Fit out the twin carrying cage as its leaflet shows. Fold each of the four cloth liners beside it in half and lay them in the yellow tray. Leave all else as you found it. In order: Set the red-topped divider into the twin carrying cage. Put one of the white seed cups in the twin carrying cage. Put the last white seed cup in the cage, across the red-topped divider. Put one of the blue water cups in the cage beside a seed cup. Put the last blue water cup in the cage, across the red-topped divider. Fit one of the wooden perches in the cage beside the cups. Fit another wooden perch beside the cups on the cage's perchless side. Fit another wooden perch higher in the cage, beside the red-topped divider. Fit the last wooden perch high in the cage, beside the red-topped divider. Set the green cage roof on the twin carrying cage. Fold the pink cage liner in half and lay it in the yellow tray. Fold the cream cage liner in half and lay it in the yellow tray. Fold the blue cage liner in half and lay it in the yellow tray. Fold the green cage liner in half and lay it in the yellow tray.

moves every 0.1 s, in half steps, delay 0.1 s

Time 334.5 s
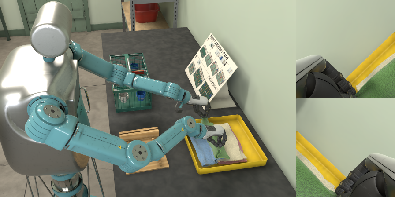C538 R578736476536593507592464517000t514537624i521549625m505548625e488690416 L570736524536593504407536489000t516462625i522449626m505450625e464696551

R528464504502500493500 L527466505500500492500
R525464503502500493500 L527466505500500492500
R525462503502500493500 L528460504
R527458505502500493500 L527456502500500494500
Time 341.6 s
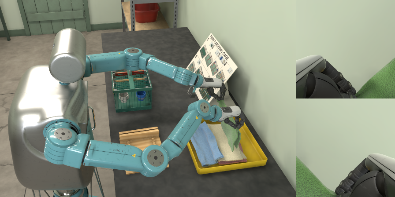C538 R592713478546588509587453516000t514537624i521549625m505548625e504697414 L585712526547588506412547490000t516462625i522449626m505450625e482684566

Re513520496 L500502500e507518510
R500500500e510518496 Le507514507
R500502500e509514497 L500502500e506512506
Re506512497 Le504510504
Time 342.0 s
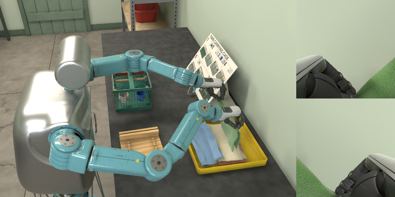C538 R592713478546588509587453516000t514537624i521549625m505548625e506701413 L585713526547588506412547490000t516462625i522449626m505450625e484687568

hold
hold
hold
hold
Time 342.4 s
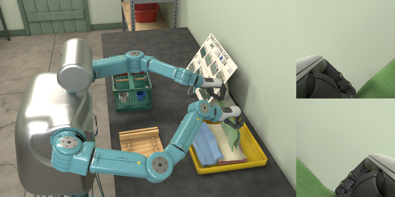C538 R592713478546588509587453516000t514537624i521549625m505548625e507702413 L585713527547588506412547490000t516462625i522449626m505450625e484688568

hold
hold
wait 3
R503502500 L503502500
R508504500500500497500 L508504500499500499500
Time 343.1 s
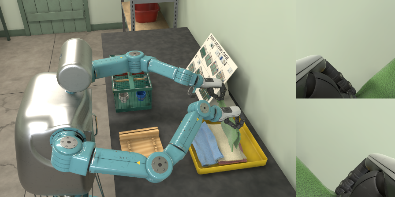C538 R592713478546588509587453516000t514537624i521549625m505548625e507702413 L585713527547588506412547490000t516462625i522449626m505450625e484688568

R516506502500500494500 L516506502500500497500
R528512504502500493500 L530512505502500493500
R541516505502500490500 L541518505502500490500
R551522507502500490500 L548522507500500489500
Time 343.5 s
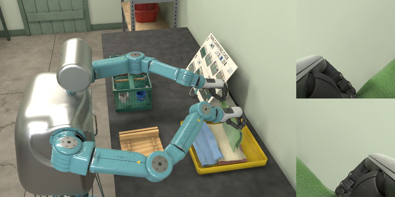C538 R597714479549587509585450516000t514537624i521549625m505548625e506702416 L590715527549587506414550490000t517462624i522449626m505450625e486690564

R552522506502500487500 L552522508499500487500
R551520507502500487500 L552522508502500487500
R548520507502500487500 L549524506502500487500
R541522505502500490500 L540524504502500490500t504470484
